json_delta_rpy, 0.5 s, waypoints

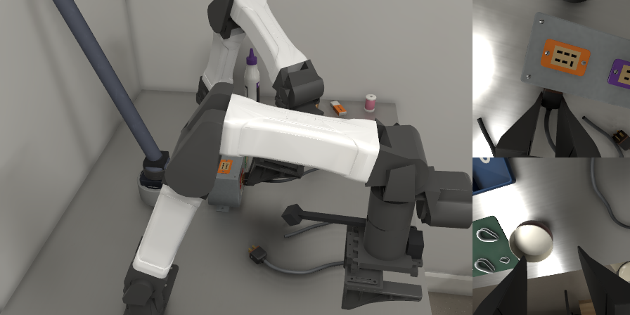R 397 -294 922, 3 -2 -100, 4 100 -2, 75. L 204 12 856, -27 -3 -96, -6 100 -2, 25. Camera 328 -776 1532, -15 77 -61, 99 17 -4

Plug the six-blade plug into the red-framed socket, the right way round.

{"right": {"position": {"x": 0.0, "y": 0.1, "z": 0.0}}, "left": {"position": {"x": 0.3, "y": 1.2, "z": -0.5}, "rotation": {"roll": 0.1, "pitch": -0.3, "yaw": -0.2}, "grip": 0.48}}
